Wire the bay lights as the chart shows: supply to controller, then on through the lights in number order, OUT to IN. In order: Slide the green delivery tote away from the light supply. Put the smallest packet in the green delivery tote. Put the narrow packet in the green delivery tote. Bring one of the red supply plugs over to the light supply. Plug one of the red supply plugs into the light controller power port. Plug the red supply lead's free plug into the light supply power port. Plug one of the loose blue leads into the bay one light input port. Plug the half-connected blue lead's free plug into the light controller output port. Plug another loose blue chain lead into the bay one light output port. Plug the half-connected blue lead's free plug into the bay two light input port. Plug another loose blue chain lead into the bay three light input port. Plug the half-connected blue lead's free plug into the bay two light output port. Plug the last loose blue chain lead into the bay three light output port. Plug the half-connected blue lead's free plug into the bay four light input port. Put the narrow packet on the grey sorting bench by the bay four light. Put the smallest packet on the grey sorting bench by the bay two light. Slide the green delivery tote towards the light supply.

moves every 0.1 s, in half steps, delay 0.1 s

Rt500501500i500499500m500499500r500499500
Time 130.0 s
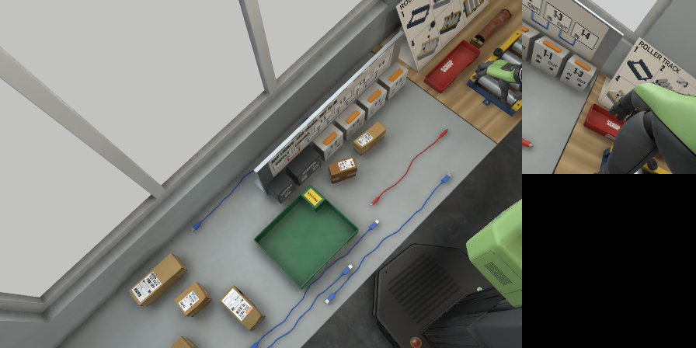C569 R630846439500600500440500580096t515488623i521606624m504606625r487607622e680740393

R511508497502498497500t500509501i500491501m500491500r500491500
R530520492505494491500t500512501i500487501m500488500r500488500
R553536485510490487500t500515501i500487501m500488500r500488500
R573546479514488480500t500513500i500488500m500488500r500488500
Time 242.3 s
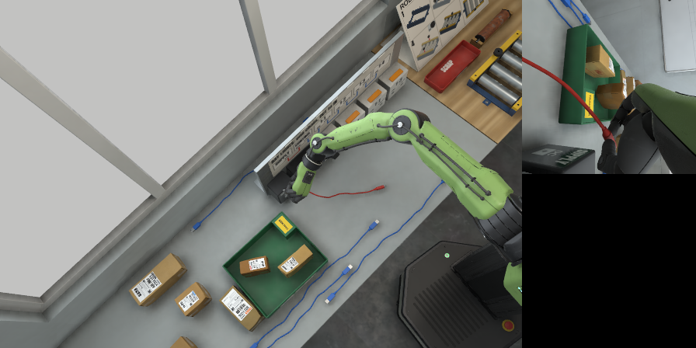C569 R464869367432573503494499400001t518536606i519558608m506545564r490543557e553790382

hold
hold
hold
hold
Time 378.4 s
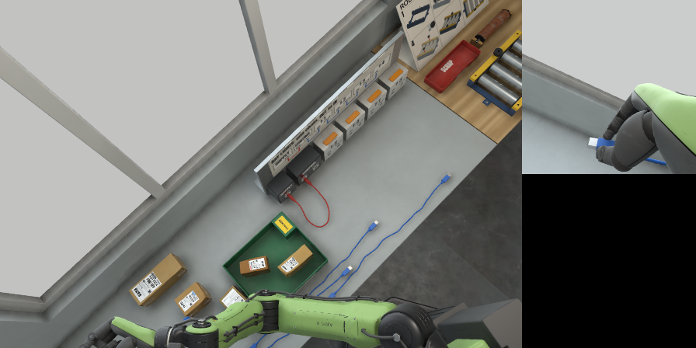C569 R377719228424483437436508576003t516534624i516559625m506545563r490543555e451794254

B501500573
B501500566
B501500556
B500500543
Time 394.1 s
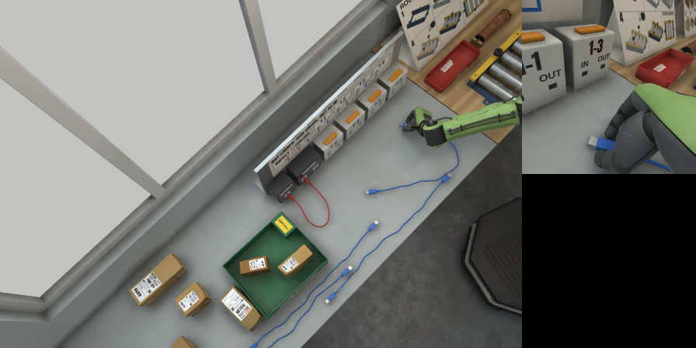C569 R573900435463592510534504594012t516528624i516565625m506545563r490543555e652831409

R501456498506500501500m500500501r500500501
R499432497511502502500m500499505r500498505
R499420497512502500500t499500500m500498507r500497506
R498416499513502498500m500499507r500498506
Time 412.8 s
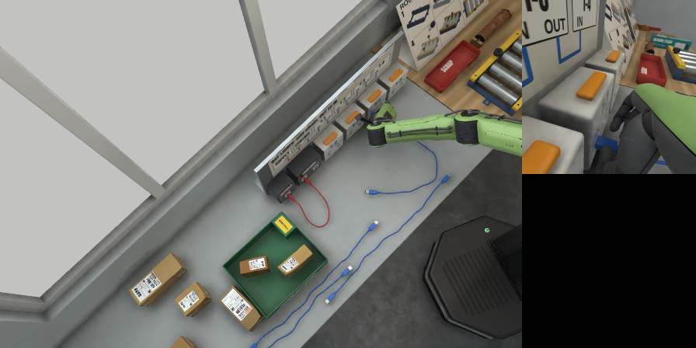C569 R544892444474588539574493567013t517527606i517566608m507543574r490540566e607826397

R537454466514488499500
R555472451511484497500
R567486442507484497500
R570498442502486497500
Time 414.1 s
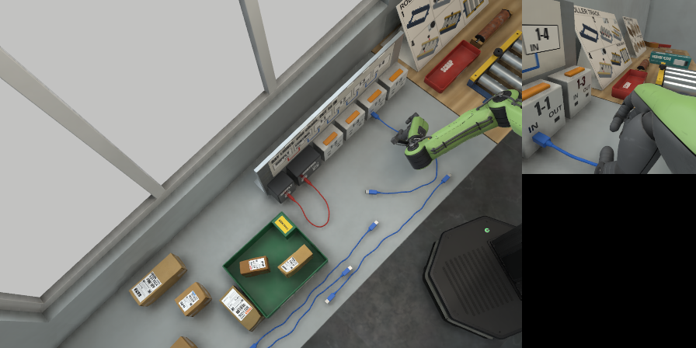C569 R566884425468585541561485578013t517527606i517566608m507543574r490540566e631825408

R498500499
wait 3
B499500504
B495500514
B490500529
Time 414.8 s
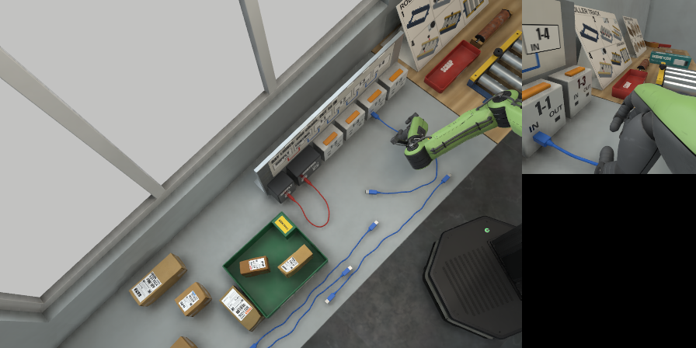C569 R565884425468585541561486578013t517527606i517566608m507543574r490540566e630825407

R501500498 B485499545
R501498498500500500500 B482499559
R499498497 B478499568
B475498575
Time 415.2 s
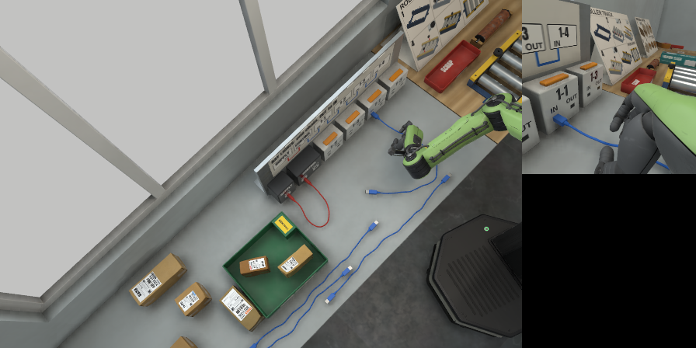C569 R557884413463585536550486585013t517527606i517566608m507543574r490540566e623825403

B474498580
R500500500 B474498581
B475498576
B477498570
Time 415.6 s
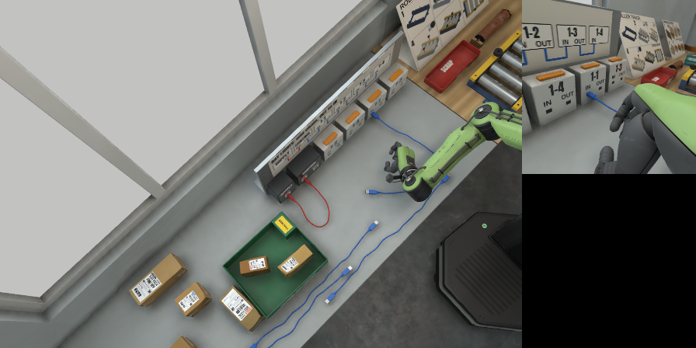C569 R548884391456585527531486594013t517527606i517566608m507543574r490540566e614825395

B481498559
B485499546
R500500500 B490499531
R502500501 B495499515
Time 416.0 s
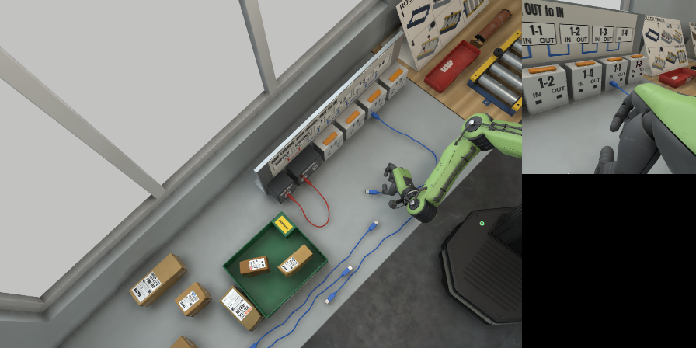C569 R544884373452585520516486598013t517527606i517566608m507543574r490540566e609825389

R501502503
hold
hold
hold
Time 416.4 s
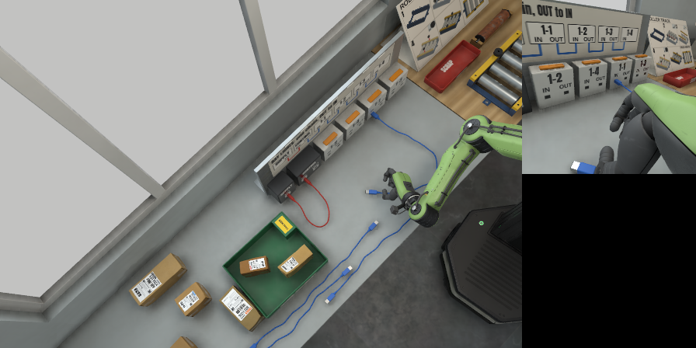C569 R544884372452585519514486598013t517527606i517566608m507543574r490540566e609825389

hold
hold
hold
R493518500496498500500 B500500500
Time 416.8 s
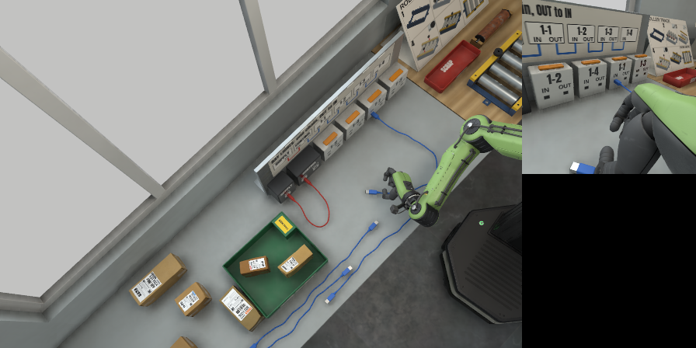C569 R544884372452585520514486598013t517527606i517566608m507543574r490540566e609825389

R487536499492498498500
R482548499489498498500
R479552499488496500500
R479554499487496499500
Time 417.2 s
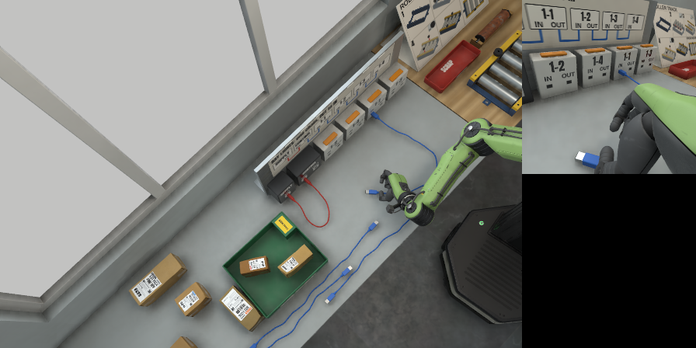C569 R540893372452587513512492599013t517527606i517566608m507543574r490540566e610827386

R482554499487496499500
R487544499489498498500
R490534501494498499500
R494526499497500498500
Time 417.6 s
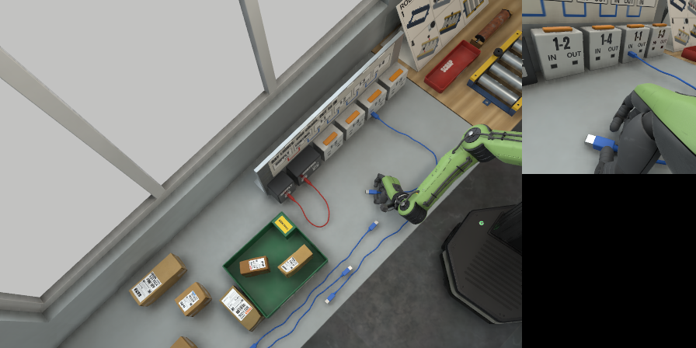C569 R537902372453588506510499599013t517527606i517566608m507543574r490540566e610830383

R497520498498500496500
R498510499
hold
hold
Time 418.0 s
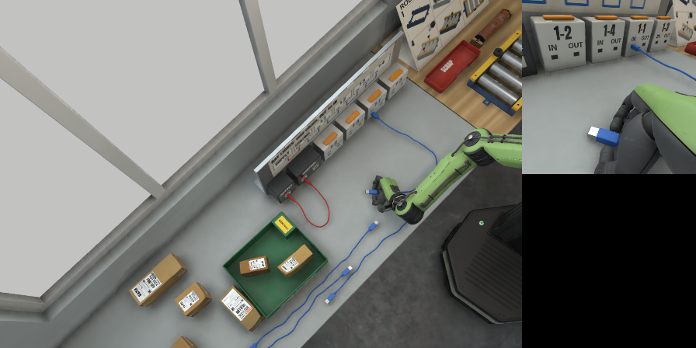C569 R537905371454589505510500599012t517527606i517566608m507543574r490540566e610831381

Rt500505500i500495500
hold
Ri501495500
Ri501495500
R500492500501500503500t500501500i501495500
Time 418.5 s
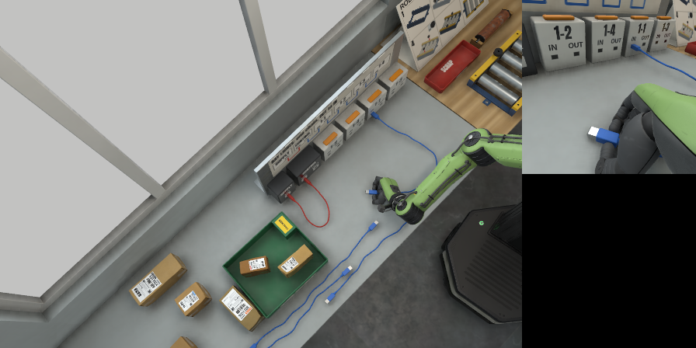C569 R537905371454589505510500599005t518532606i518561608m507543574r490540566e610831381

R500480500501500505500t500499500i500499500
R493466500504504505500t500501499i500498498m500500499
R482460499508512502500t501504498i501496497m500500497r500500497
R464454495509520501500t500503498i500497498
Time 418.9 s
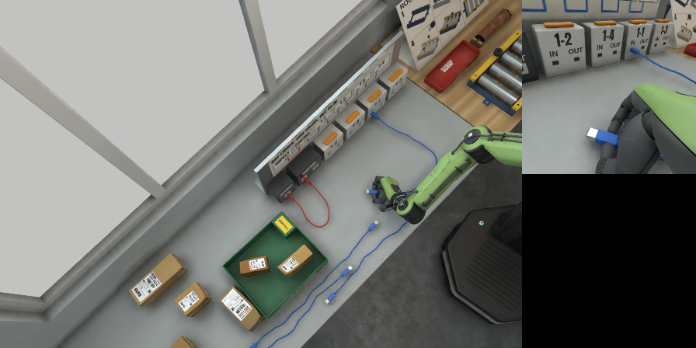C569 R536900372452587508512498599004t517532606i518559608m507543573r490540565e609830382

R448442494511528497500t500504499i500496499m500500497r500500497
R443430494512532496500m500500497r500500497
R450426498509532496500i501495498m500500497
R465434500507524497500m500500497r500500497
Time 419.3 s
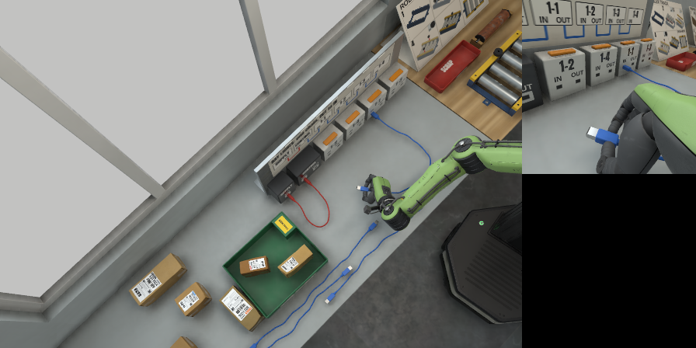C569 R526888371457587523531491594003t518533606i518559608m507543569r490541561e597828371

R477448503505518499500
R487466502503510499500m500500497r500501498
R495484501
hold
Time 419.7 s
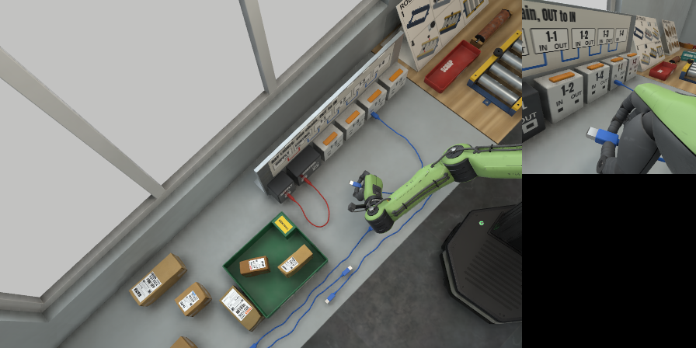C569 R521879371461587530542488590003t518533606i518559608m507543566r490541558e592825367

Rm500501499r500501499
hold
B503500498
B511500492
